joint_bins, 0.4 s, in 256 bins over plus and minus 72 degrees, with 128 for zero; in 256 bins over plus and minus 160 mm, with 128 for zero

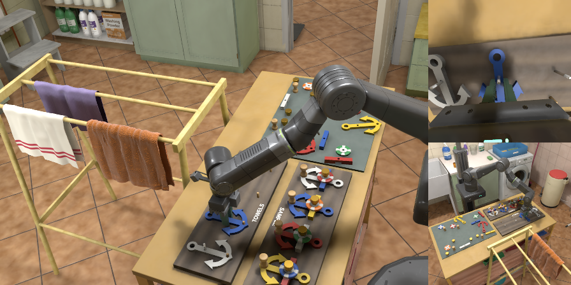R joints -32 69 49 0 62 31, 670 308 31, 0 0 -100, 1 -100 0, 16. Torso joints 537. Base. Camera 199 1127 1109, 39 -67 -64, -90 -41 -12

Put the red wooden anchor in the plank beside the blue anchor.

128 128 128 128 128 128 73 128 128 128 128
